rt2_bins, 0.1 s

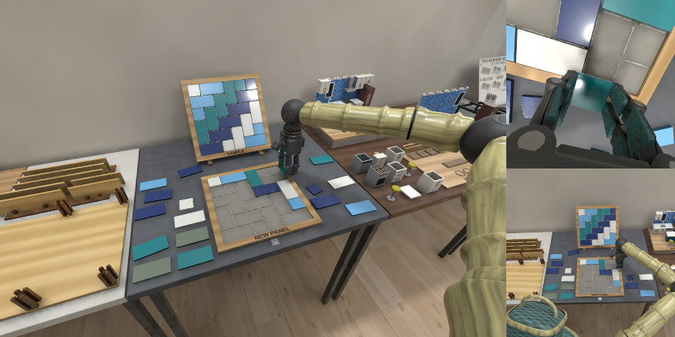R 789 -296 65, -1 0 -100, 99 10 -1, 47. Base. Camera 135 -18 623, 76 -16 -63, -21 -98 0

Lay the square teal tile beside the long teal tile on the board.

0 136 144 126 128 128 128 169 128 128 128
